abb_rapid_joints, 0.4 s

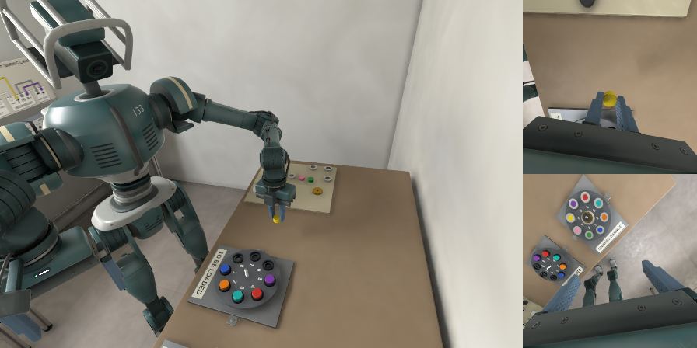R joints 105 52 -89 94 -79 102 -126, 476 -271 1165, 0 0 -100, -18 -98 0, 110. L joints 57 46 -61 102 69 -98 -30, 457 229 959, 0 0 -100, 98 21 0, 23. Torso joints 475. Base. Camera 866 -233 1542, -58 59 -56, 75 66 -9
T_ROB_R: MoveAbsJ [105.4,51.6,-89.1,93.9,-79.3,102.1,-126.3], vmax, fine, tool0;
T_ROB_R: g_MoveTo 110.0;
T_ROB_L: MoveAbsJ [56.5,46.1,-60.7,102.0,68.6,-98.0,-29.6], vmax, fine, tool0;
T_ROB_L: g_MoveTo 23.4;
Set_torso [475.1];
Set_base [0.0,0.0,0.0];

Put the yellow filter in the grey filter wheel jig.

T_ROB_L: MoveAbsJ [61.2,28.5,-64.0,87.7,64.0,-99.0,-26.0], vmax, fine, tool0;
T_ROB_L: g_MoveTo 16.8;
Set_base [0.0,0.1,0.0];
